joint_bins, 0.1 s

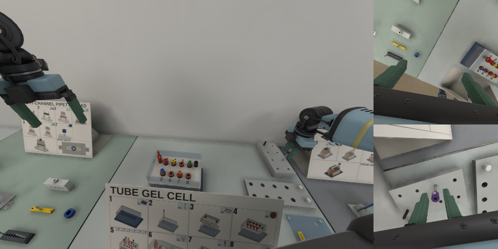R joints 111 73 -105 80 -87 78 -68, 465 -561 940, 0 0 -100, -96 28 0, 30. L joints 129 47 -87 87 -76 108 -137, 504 298 1201, 0 0 -100, 0 -100 0, 110. Torso joints 472. Base. Camera 155 -14 1406, 79 -13 -60, -17 -99 0

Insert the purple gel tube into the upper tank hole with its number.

128 128 128 128 128 128 128 0 128 128 128 128 128 128 128 255 128 128 128 128
